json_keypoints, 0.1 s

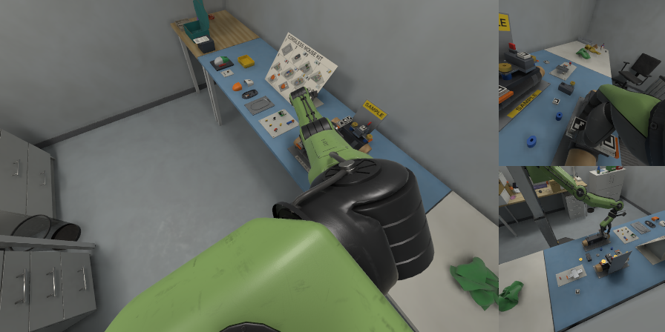R 370 -586 120, -4 -25 -97, -100 5 3, 13, tips 15 27 124, 15 65 126, 7 45 63, -10 43 55. Base. Camera 105 -36 775, 40 -26 -88, -54 -84 0
{"arm": {"points": [374.7, -557.0, 235.8, 386.3, -587.3, 119.1, 353.2, -585.6, 120.1], "thumb": [15.1, 26.5, 124.1], "index": [14.9, 64.8, 125.8], "middle": [6.8, 44.7, 63.0], "ring": [-9.9, 43.0, 55.3]}, "base": [0.0, 0.0, 0.000]}

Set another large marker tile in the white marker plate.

{"arm": {"points": [374.7, -556.4, 234.8, 379.8, -586.4, 118.3, 359.9, -585.3, 118.9], "thumb": [15.9, 35.8, 122.1], "index": [16.2, 54.9, 123.3], "ring": [-9.9, 43.0, 55.2]}, "base": [0.0, 0.0, 0.001]}
